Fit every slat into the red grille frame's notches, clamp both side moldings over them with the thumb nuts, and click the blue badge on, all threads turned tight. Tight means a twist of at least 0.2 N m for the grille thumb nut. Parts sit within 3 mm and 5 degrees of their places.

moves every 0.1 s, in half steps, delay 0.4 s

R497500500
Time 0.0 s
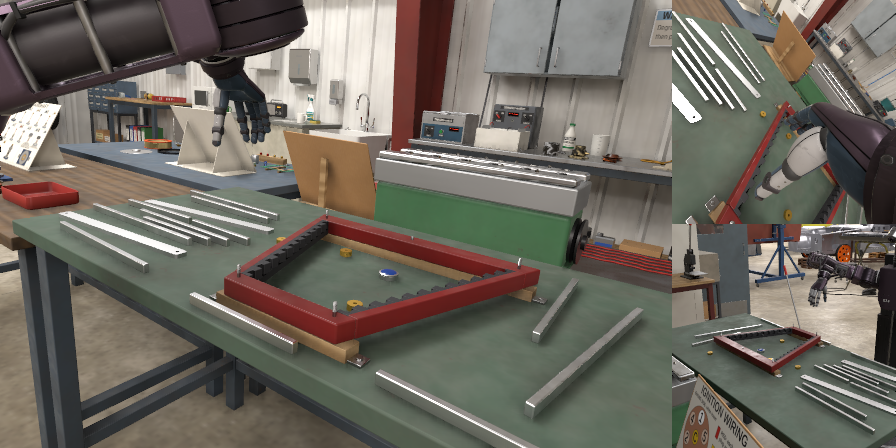C516 R459520443500600500534500594080t513490603i518589604m503590605r489590602l476588586e479481359

hold
Ri501500500r500491501l500498501
R498498499m501500500r500464495l502480506
Ri502500500m502500500r502446473l505455497
Rr502455456l506448474
Rl504465460
Rr501496480
Rl500499487
Rt500501500i500499500m500499500r500501495l500501495
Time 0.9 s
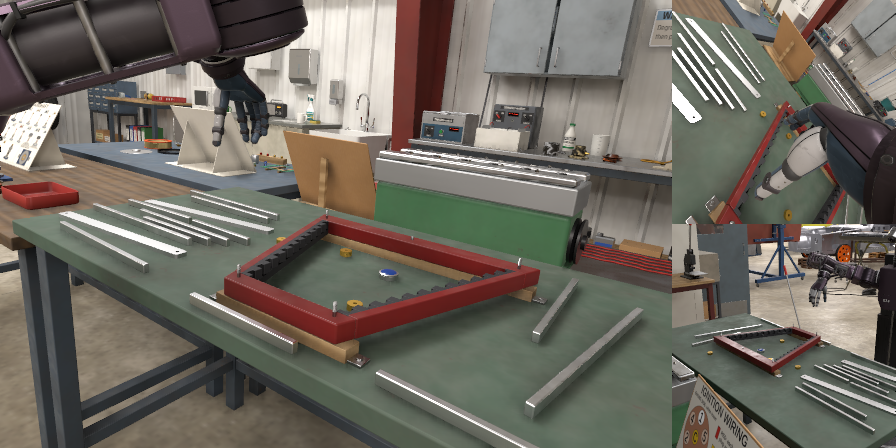C516 R459520443500600500534500594080t513490603i519589604m504590605r489555597l478567591e479481359

R504504498500502500500t500512501i500485501m500488500
R516512491500506500500
R535524485500512500500t500515501i500487500m500488500
R555536477500516500500t500512500i500489500m500488500
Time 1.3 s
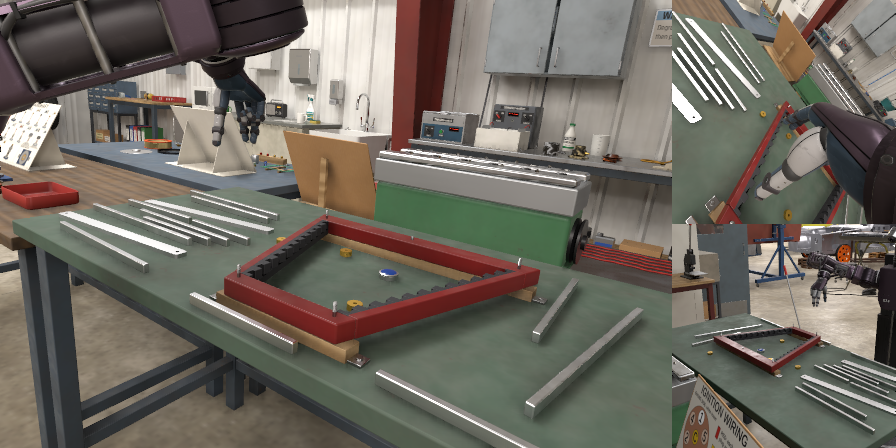C516 R459520443500600500534500594080t513489603i520589604m505590605r492533559l482532553e479481359

R571546472500520500500t500513500i500490500m500488500
R579554467501524498500t500506500i500495500m500489500
R582556467500526497500t500505500i500496500m500495500
R582554467498526499500t500505500i500497500
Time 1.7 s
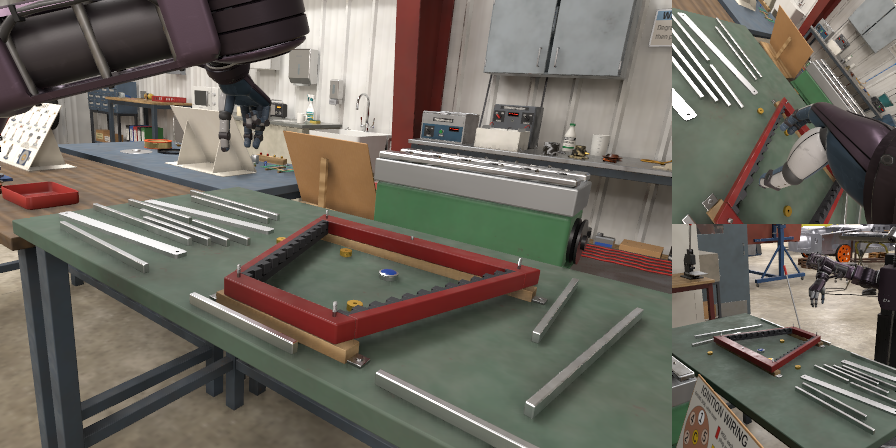C516 R463522442499600500538500593062t513501604i520574605m505578605r492534555l482533550e480483357

R583556465498526499500t501520496i499489498m500492497r500500498l501500498
R583556465500526500500t500507499i500496499m500495499r500499500l501500500e502526470
R582554467501524498500t500497500i500502500m500500501r500500501e501526474
R583556468501524498500r500500501l500500501
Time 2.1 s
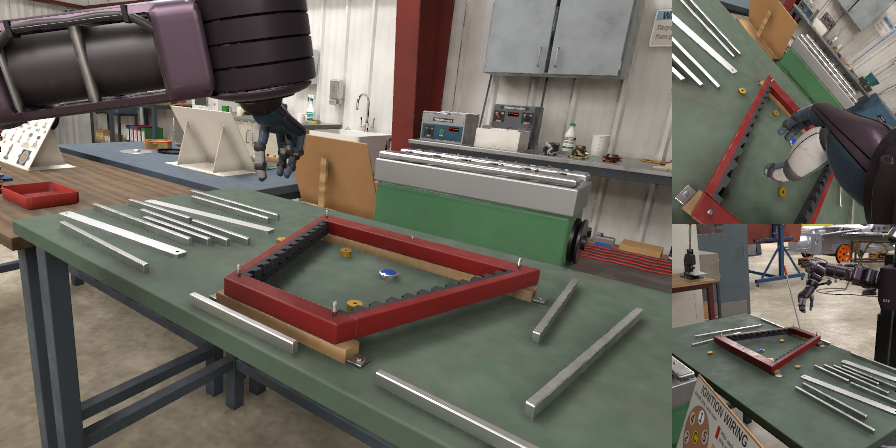C516 R479533435500600500552500585041t513512605i520566605m505565605r492534555l482533550e482491349

R575558469500524497500m500503501
R564556474498520499500
R548556480500516500500
R534554487501510498500
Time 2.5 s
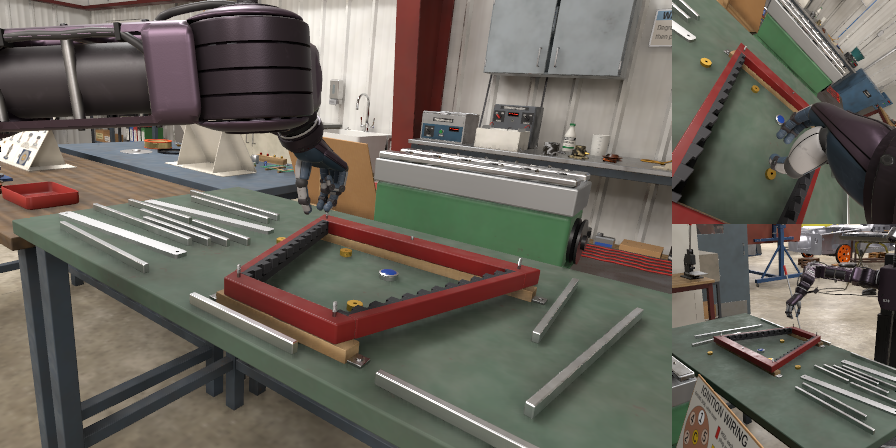C516 R496544429499600500566500575026t513522603i519560604m505561604r492534555l482533550e483497343

R518554491501506498500
R508556496
R501552498
R497544500
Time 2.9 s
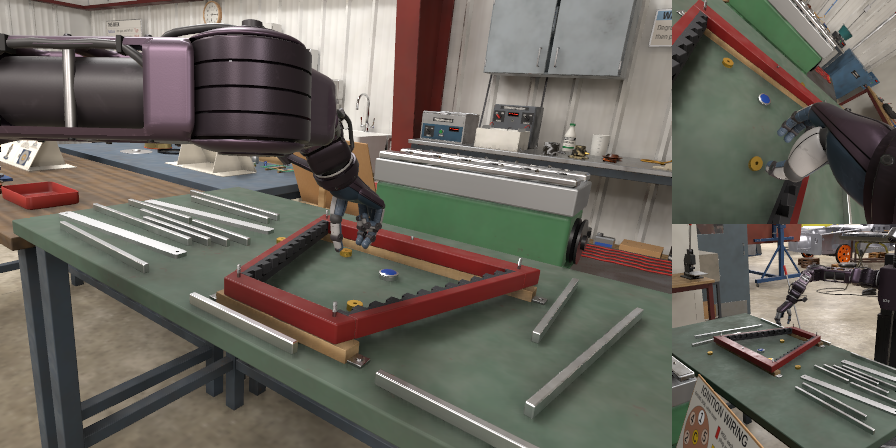C516 R510556423499600500577501564036t513515604i520564605m505564605r492534555l482533550e483501342

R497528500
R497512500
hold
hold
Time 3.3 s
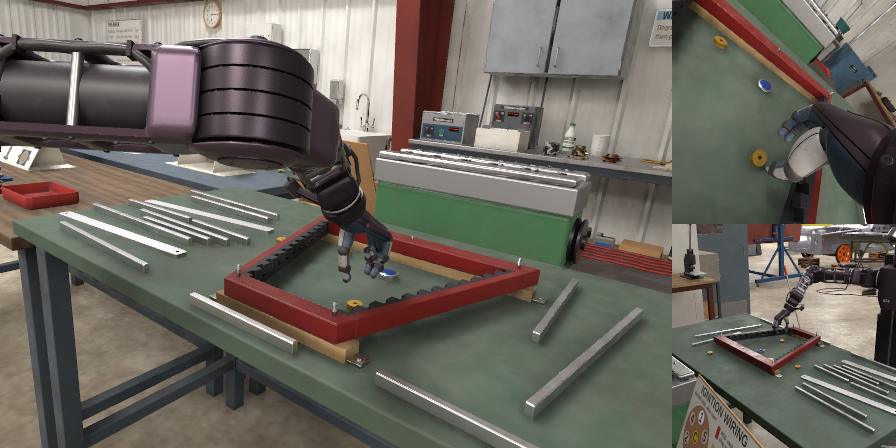C516 R513568422500600500578500562036t513515604i520564605m505564605r492534555l482533550e483503343

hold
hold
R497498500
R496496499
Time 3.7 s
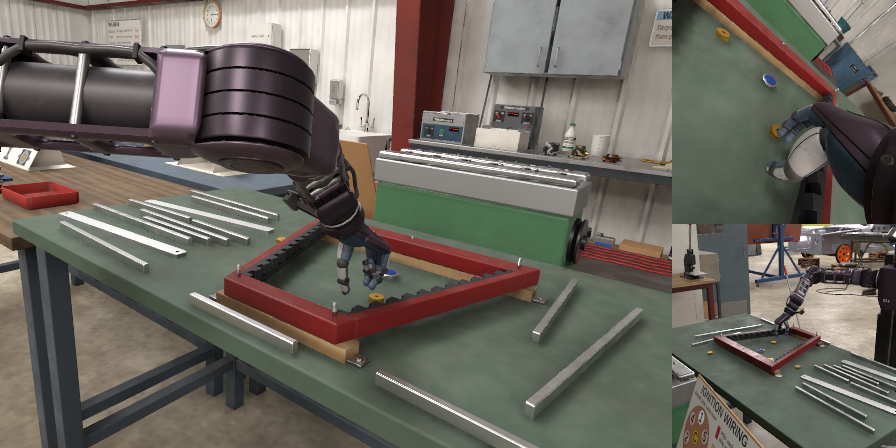C516 R513572422500600500578500562036t513515604i520564605m505564605r492534555l482533550e483504345

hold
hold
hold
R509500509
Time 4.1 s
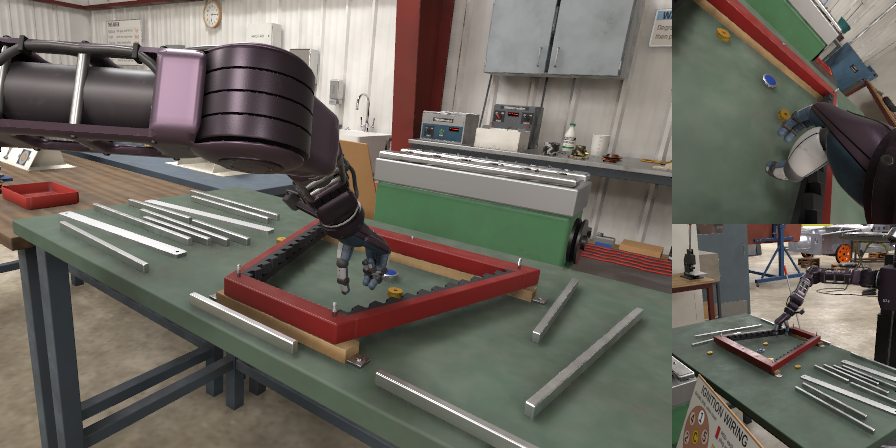C516 R513572422500600500578500562036t513515604i520564605m505564605r492534555l482533550e483504345

R521500519
R538500536
R553500547
R563498553
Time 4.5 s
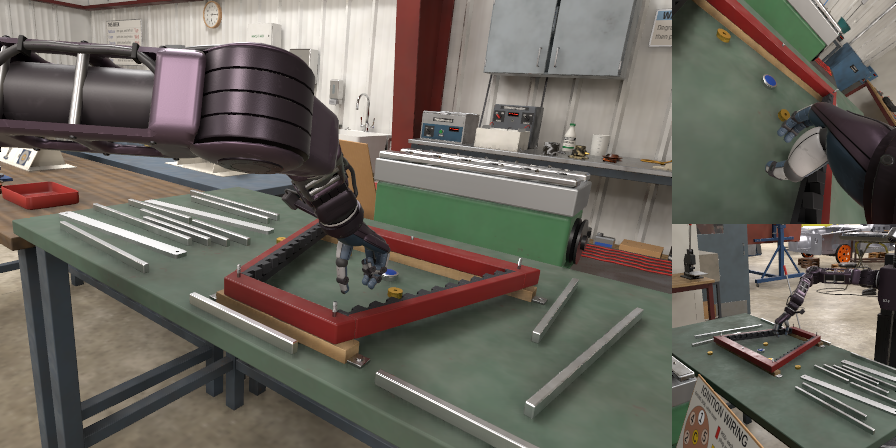C516 R513571422500600500578500562036t513515604i520564605m505564605r492534555l482533550e483504344

R559498551498502499500
R546498542
R529498528
R515498513501500498500
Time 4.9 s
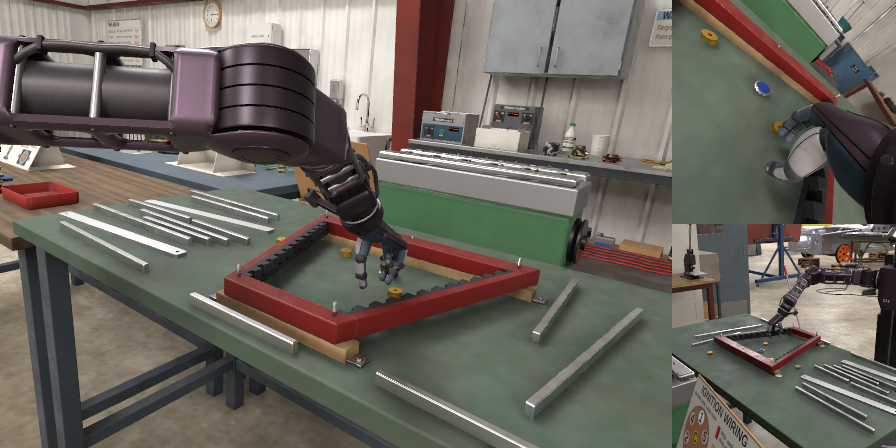C516 R522572430500600500578500562036t513515604i520564605m505564605r492534555l482533550e483503353

hold
hold
hold
R497506498
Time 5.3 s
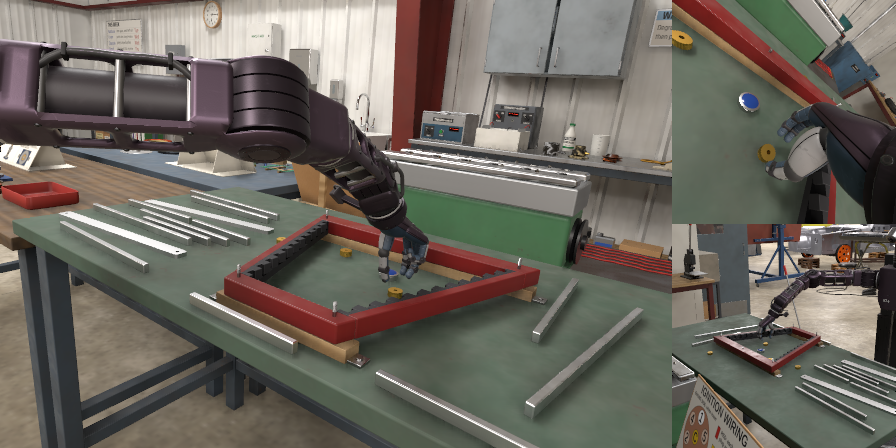C516 R531572437500600499579501562036t513515604i520564605m505564605r492534555l482533550e481505367

R497516498501500498500
R497526498
R497530498
R497528498
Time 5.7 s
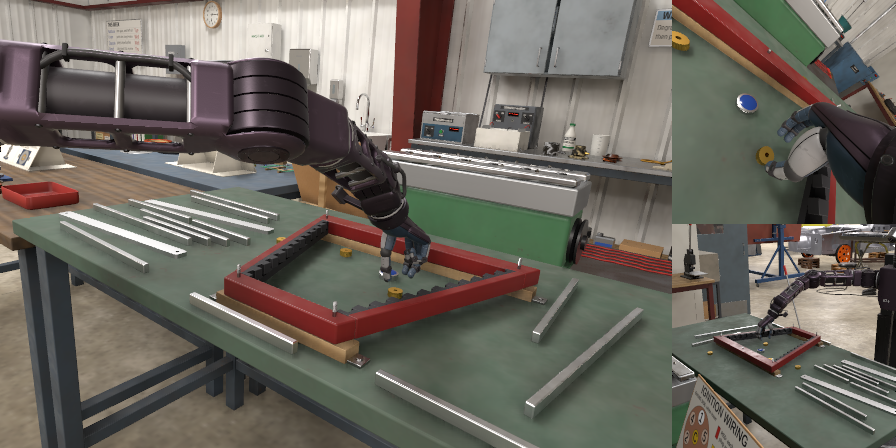C516 R532572438500600499579500562036t513515604i520564605m505564605r492534555l482533550e481505368

R496522499
R496512499
hold
R498498499
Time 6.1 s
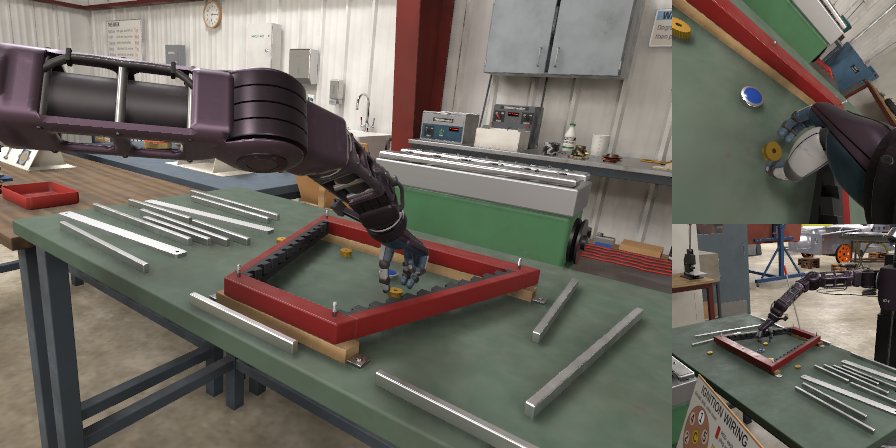C516 R532577437500600500579500562036t513515604i520564605m505564605r492534555l482533550e481507369

hold
hold
R496500499
R496506499
R497508500
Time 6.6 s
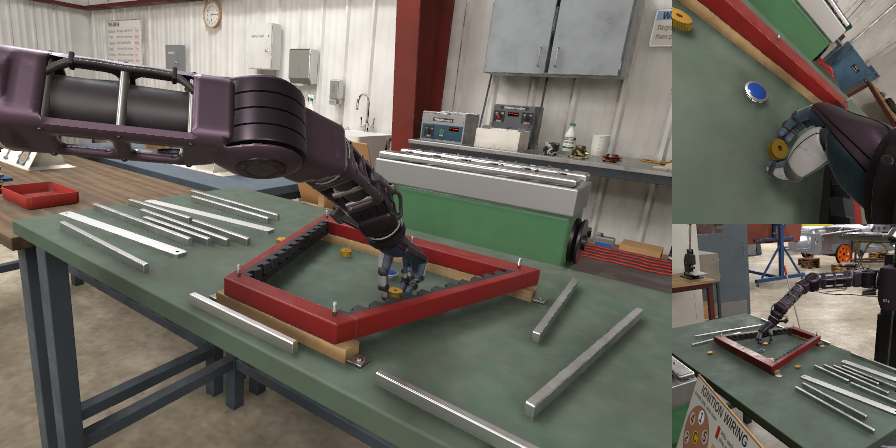C516 R531580437501600500579500562036t513515604i520564605m505564605r492534555l482533550e480509370

R498498499
Rm500501500
hold
hold
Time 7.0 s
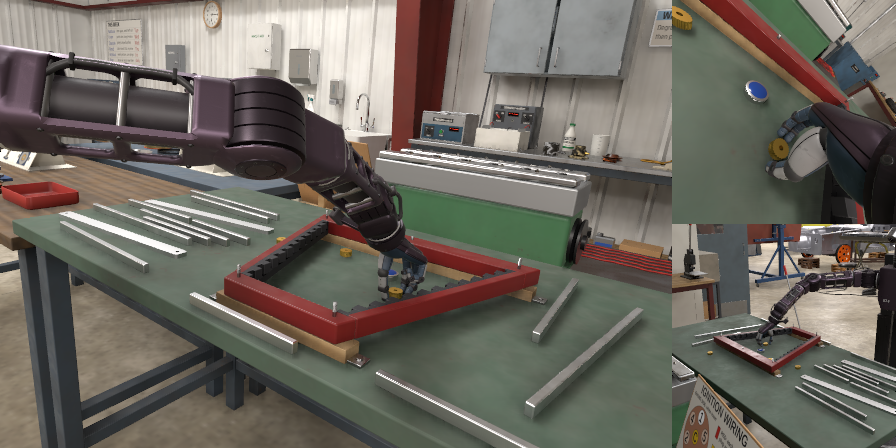C516 R531580437501600500579499562036t513515604i520564605m505563605r492534555l482533550e480509370

hold
hold
hold
R496496499
R494494501502498501500
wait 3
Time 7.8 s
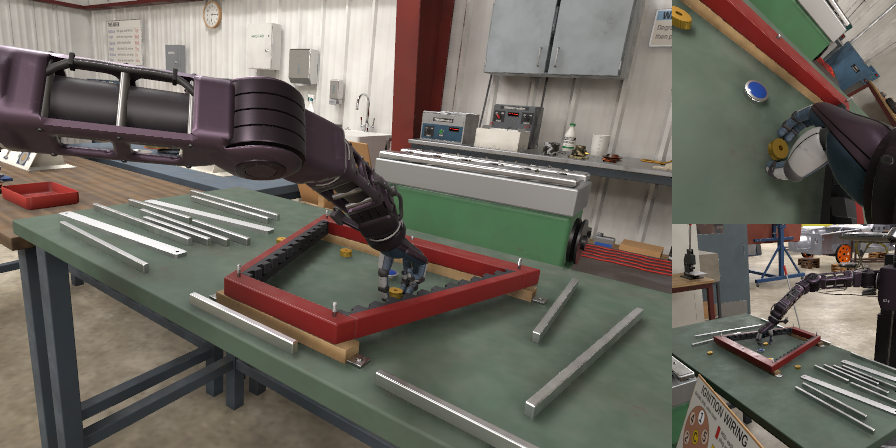C516 R532580437501600500579500562037t513515604i520564605m505564605r492534555l482533550e480509370

hold
hold
R497498498
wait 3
Rt500505500i500496500m500495500
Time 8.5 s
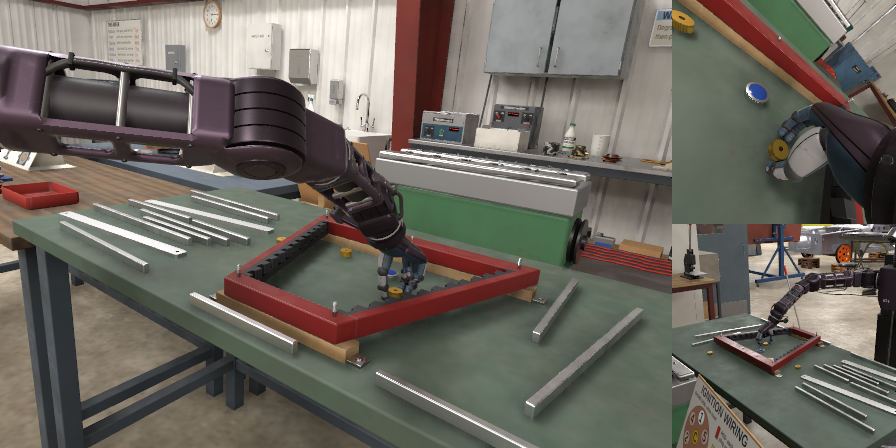C516 R531580437500600501578500562037t513515604i520564605m505564605r492534555l482533550e480509370

hold
Ri500496500m500495500
Rt500504500i500496500m500495500
Rt500503500i500496500m500495500
Rt500503500i500496500m500495500
Rt500504500i500496500m500495500
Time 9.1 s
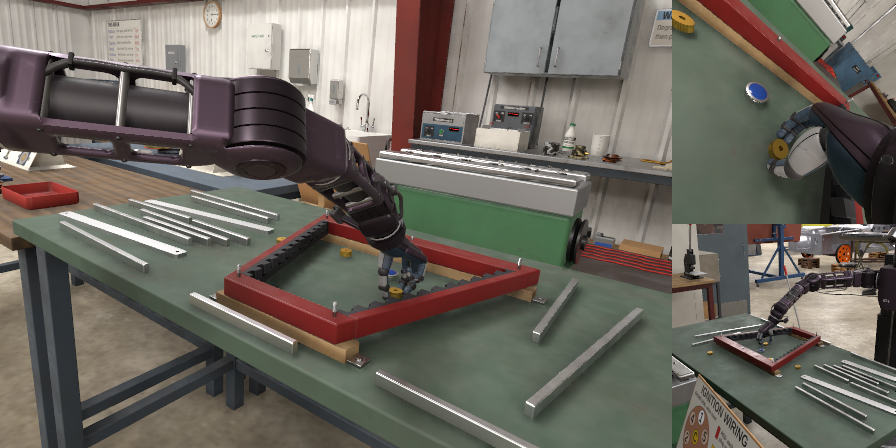C516 R531580437500600501578500562029t513518604i520561605m505560605r492534555l482533550e480509369

Rt500501500i500496500m500499500
Rt500499500i500496500
Rt500503499i500499500m500498499
Rt500508498i500499499m500495498r500500499l500500499
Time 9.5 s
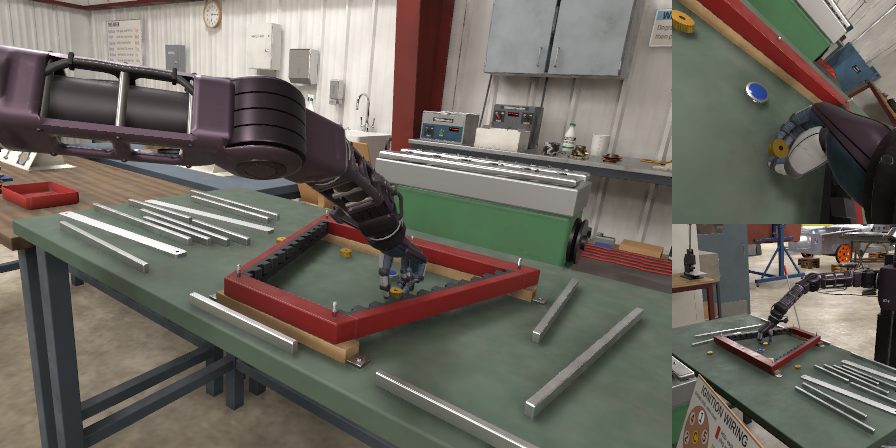C516 R531580437500600501578500562022t513521604i520556605m505555605r492534555l482533550e480509369

Rt501511498i500498499r500500497l500500498
Rl501500498
R497494498i499497499l501500498
R497486498t500508498i499496499r500500498l501501498
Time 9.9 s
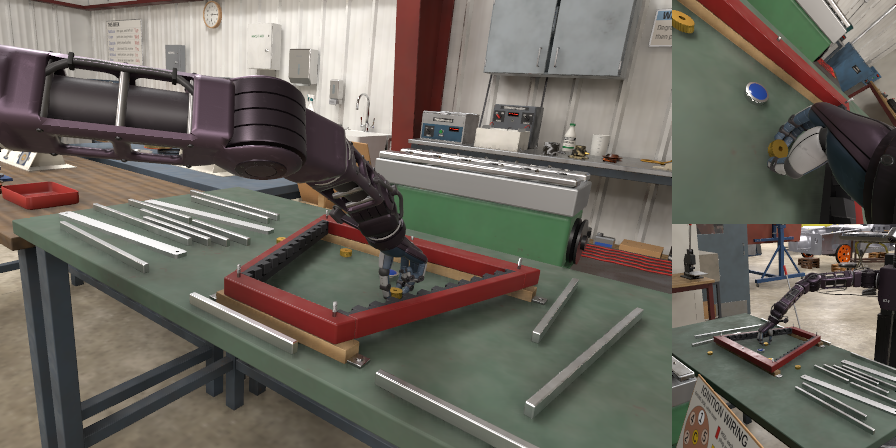C516 R531580437500600501578500562021t513521604i520554605m505554605r492534555l482533550e480509369

R498472499m500495498r500500498
R498450499r500500498l500500498
R496424499t500509498r500500498l500500498
R483408500500498500500r500500498
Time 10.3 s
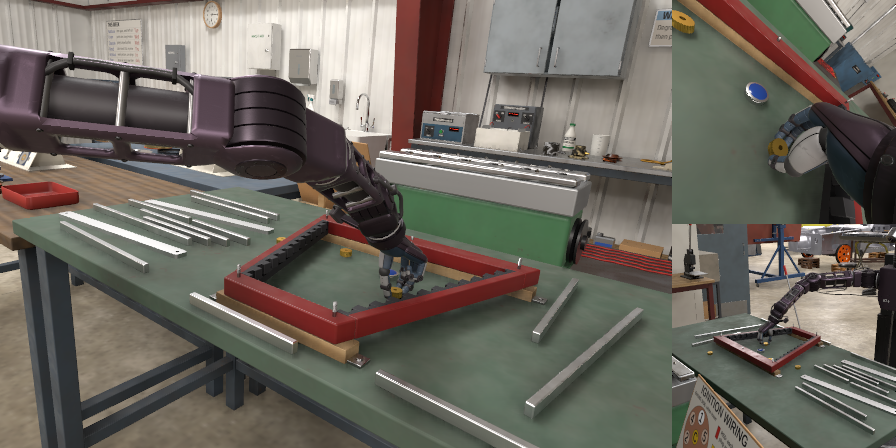C516 R531579437500600501578500563019t513523604i520555605m505554605r492534553l483533548e481509369

R460406501500494500500r500500498l500500498
R433424505500488500500t500510497i500495499m500494498r500501498l500501498
R408454506500482500500t500511497e504474463
R392480508499480502500
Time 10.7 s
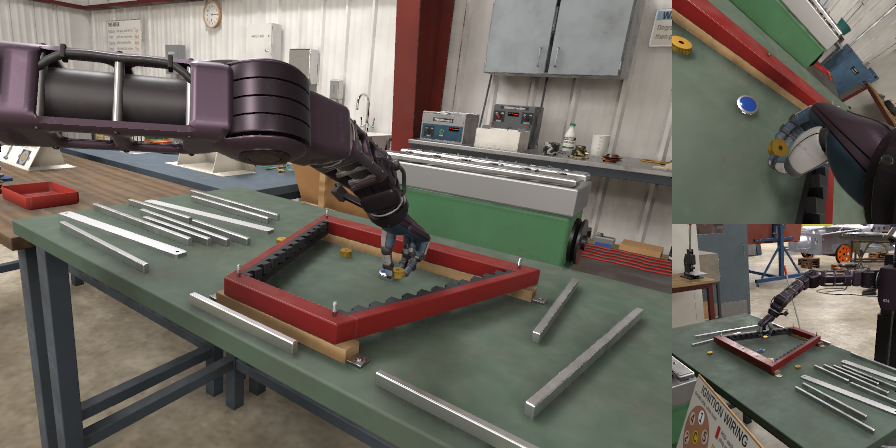C516 R531568437500600501578500563019t513523604i520555605m505554605r492534550l482534545e481505366

R385494510499478502500r500501499l500501499
R385498510499478502500t501511497
R385500510499478502500
R383500511500478500500
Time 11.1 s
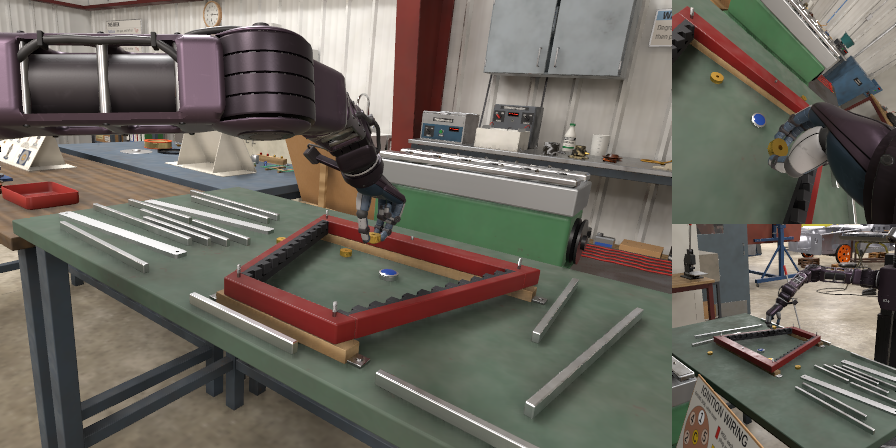C516 R517555438500600501572499570019t513523604i520555605m506554605r492535548l482534543e482499358

R383502511500476500500
R384502509499476502500e497490518
R385500510499478502500e496486527
R391504509499480502500e495488531
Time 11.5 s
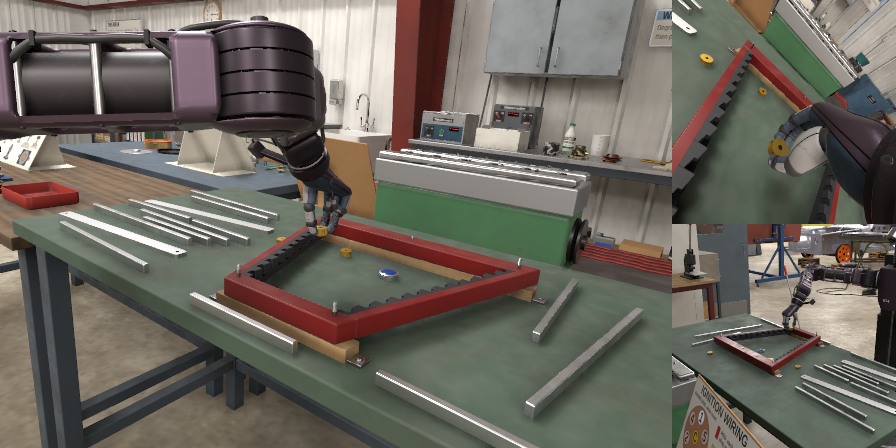C516 R494554441500600501561499580018t513523604i520555605m506554605r492535547l482535542e483498355

R397514508499480502500
R414528508499482502500
R438540505500488500500
R462552503500492500500
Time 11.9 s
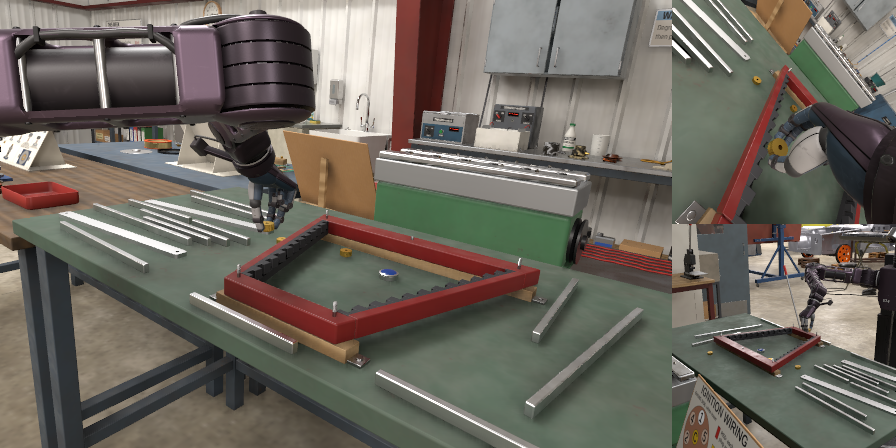C516 R471555443501600501547499588018t513523604i520555605m506554605r492535547l482535542e482496358

R480558501
R490560500
R496562499
R497556500i499494498r499501499e497522515
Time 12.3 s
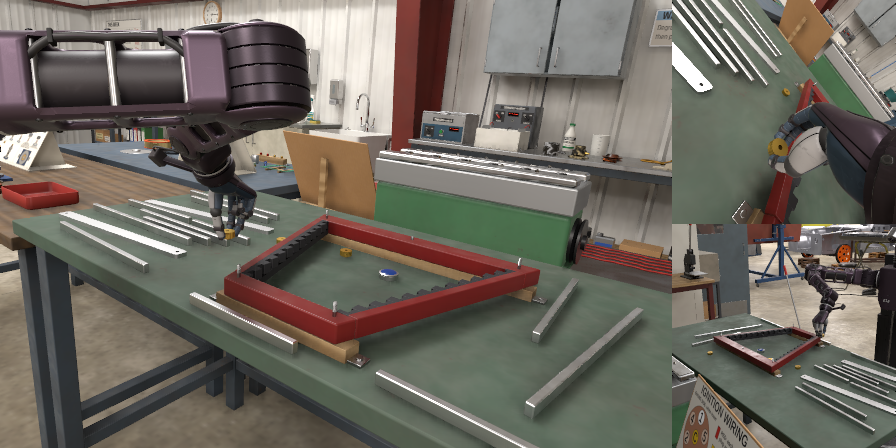C516 R456561444501600500538500593018t513523604i520555605m506554605r492535547l482535542e481497366

R497548500
R497532500
hold
R498500499
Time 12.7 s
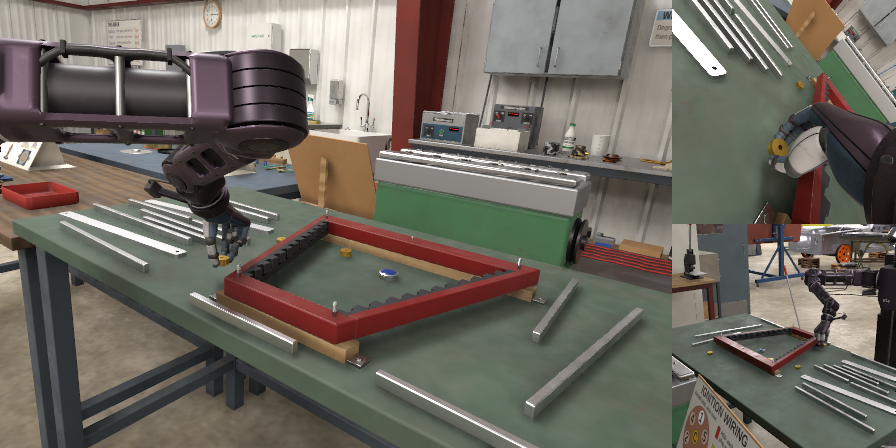C516 R454574444500600500537500593018t513523604i520555605m506554605r492535547l482535542e480503370

hold
hold
Rt501508498i499496499m500495498
Rt500503500i500499500m500498500
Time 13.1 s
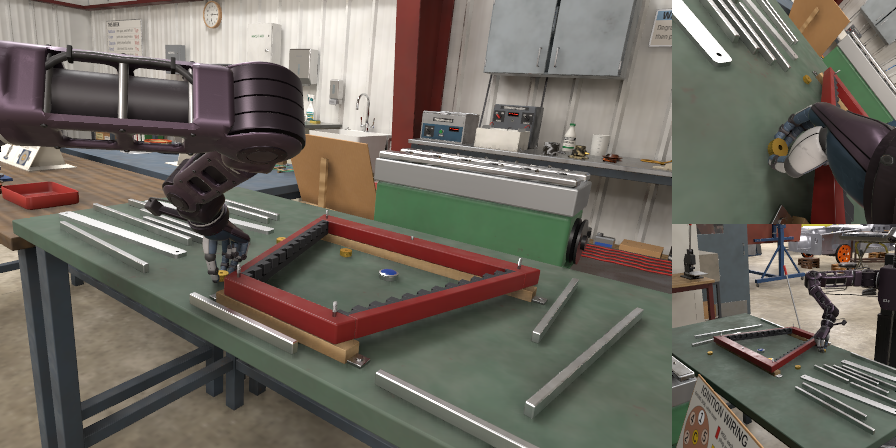C516 R454580444500600500537500593018t513523604i520554605m506554605r491536547l482535542e480506372

Rt500499500i500501500m500501500
Rt500497500i500503500m500503500
Rt500495500i500505500m500505500
Rt500492500i500508500m500510500r500499503l500499503
R498500499t500495500m500508500l500499502
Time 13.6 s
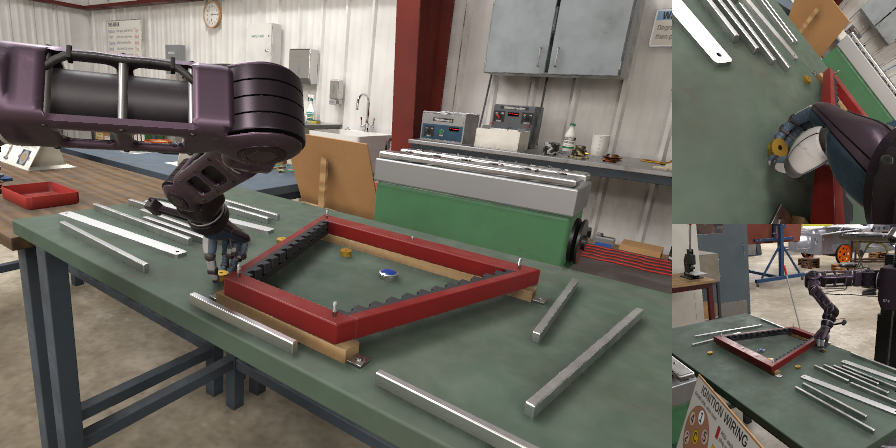C516 R454580444500600500537500593020t513522605i520555605m506554605r491536547l482535542e480506372

Rr500498506l501498505
Rr500499503l500499502
Rl501498503
Rr500500502l501499502
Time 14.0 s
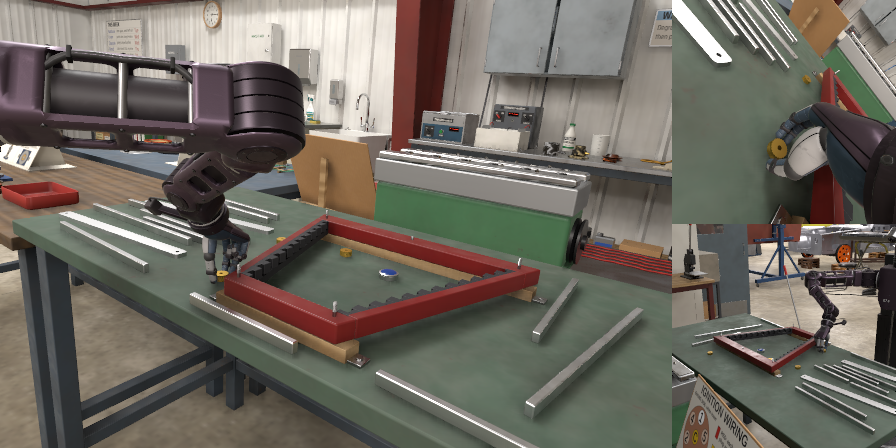C516 R454580444500600500537500593032t513516605i520561605m506561606r491535548l481535544e480506372

R498496499l501499502
R497492500
R497482500r500500502l500500501
R497470500
R498446499
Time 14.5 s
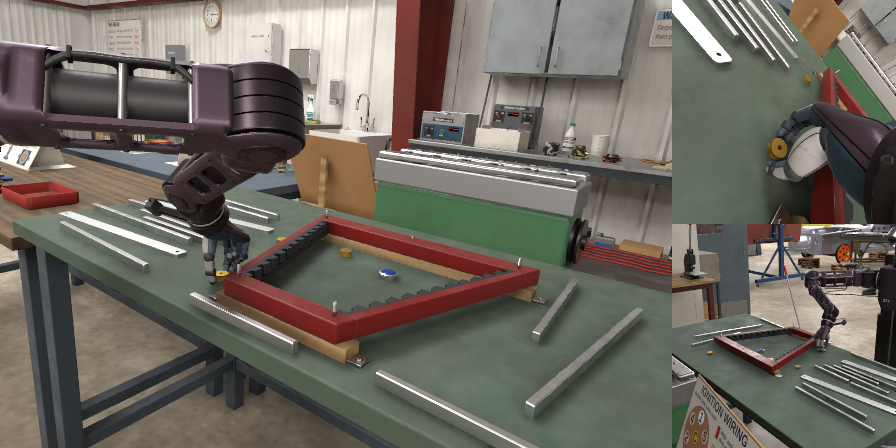C516 R454580444500600500537500593037t513515604i520564605m506564605r491534553l482532548e480506372

R498426499l500501501
R498416499e503458478
R497418498e502458480
R497436500
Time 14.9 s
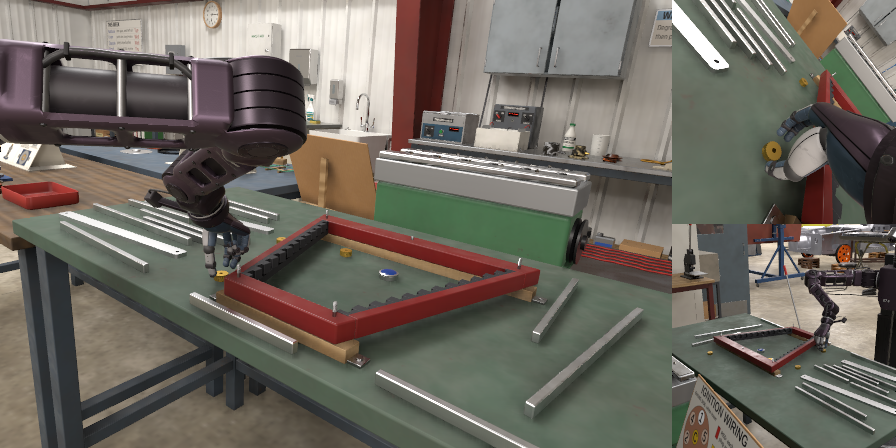C516 R454575444500600500537500593037t513515604i520564605m506564605r491534555l482532549e480504371

R497456500
R497480500
R498492499
hold
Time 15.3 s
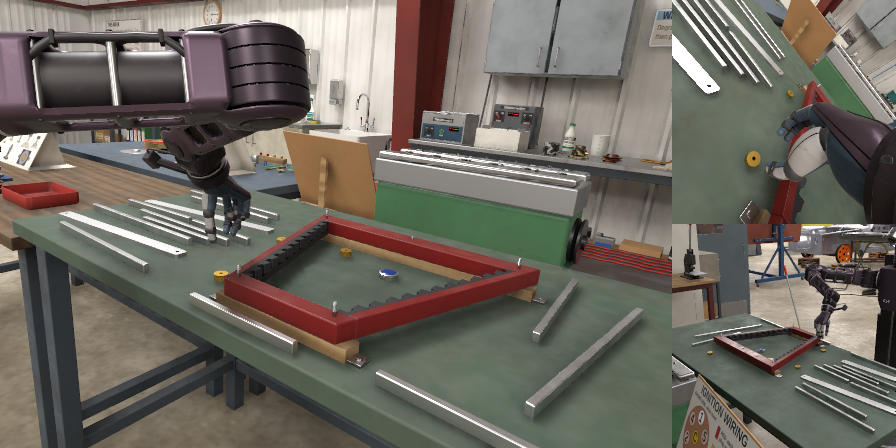C516 R454559444500600501537499593037t513515604i520564605m506564605r491534555l482533550e481497367

hold
hold
hold
R497500500
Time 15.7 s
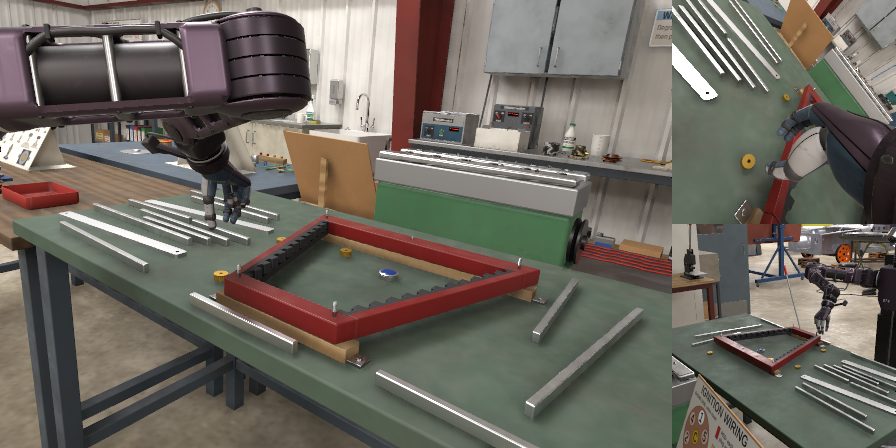C516 R454555444500600500537500593037t513515604i520564605m506564605r491534555l482533550e481495366

R499500502
R499500502
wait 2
B502498500
B508492499
B516484498
B525475498
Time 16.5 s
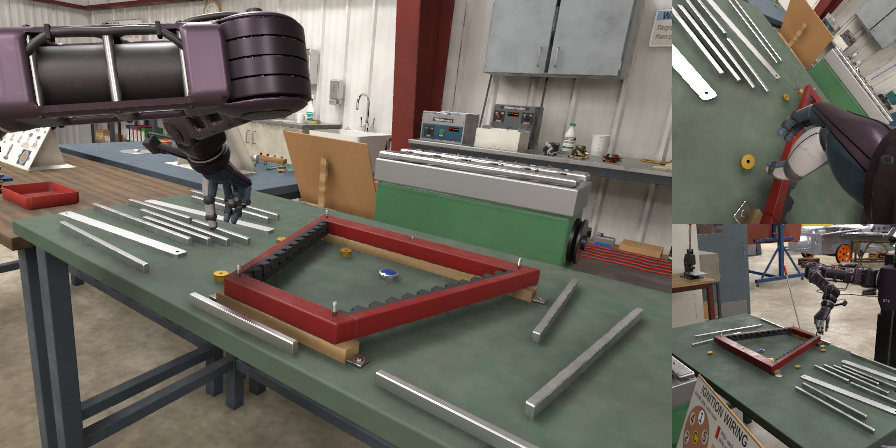C516 R454555444500600500537500593037t513515604i520564605m506564605r491534555l482533550e481495366

B532468498
B538461497
B543457496
B546454496
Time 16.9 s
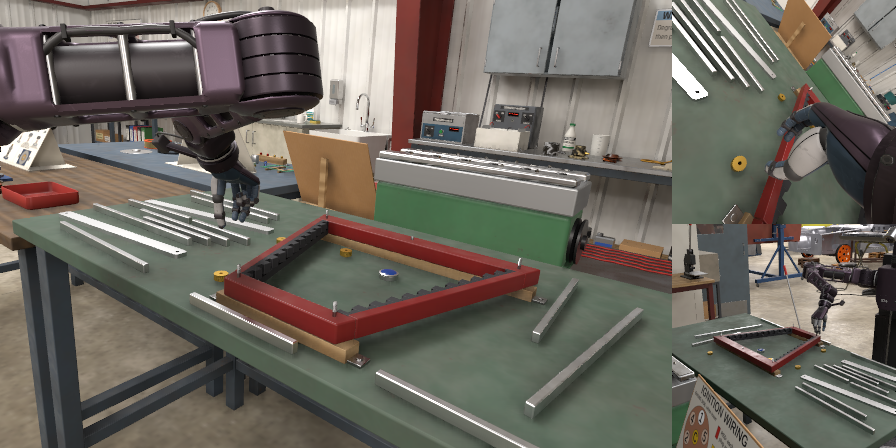C516 R459554446501600500537499593037t513515604i520564605m506564605r491534555l482533550e485495368

B547453496
B548452495
B545455496
B542457496
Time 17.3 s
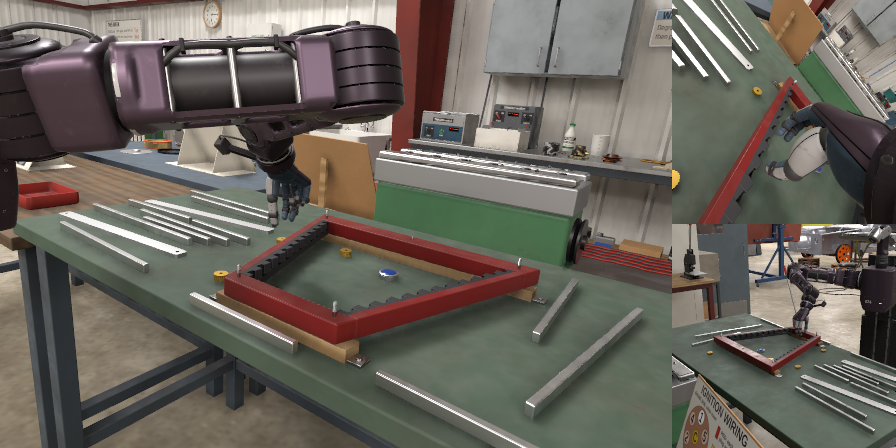C516 R482555455500600500538500593037t513515604i520564605m506564605r491534555l482533550e505495376

B536463497
B529470497
B522478498
B514486499
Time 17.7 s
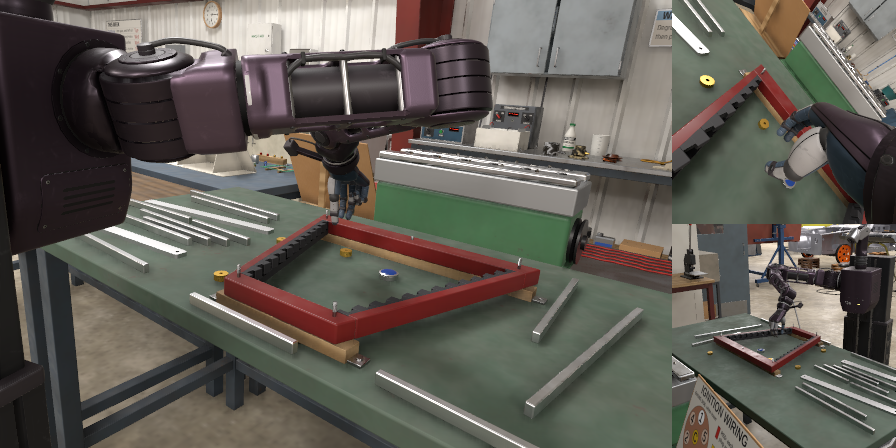C516 R509555466500600500539500592037t513515604i520564605m506564605r491534555l482533550e530495386

R496498499500500500500
hold
hold
hold
